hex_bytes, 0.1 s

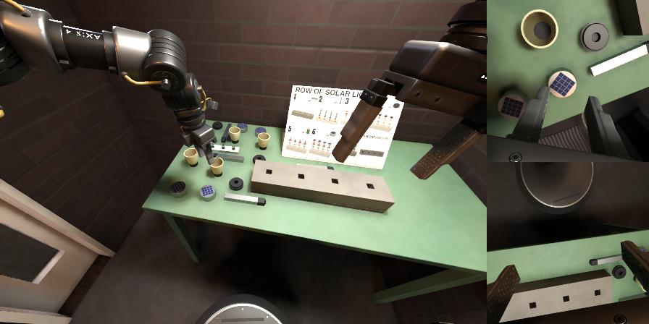R 185 162 165, -22 97 -13, -98 -21 7, 110. L -117 379 399, 12 99 2, 70 -7 -71, 39. Base. Camera 552, 0 71 70, 100 0 0

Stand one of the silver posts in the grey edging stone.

80080080080080080000082284B8587EB80D8E9A52800800800
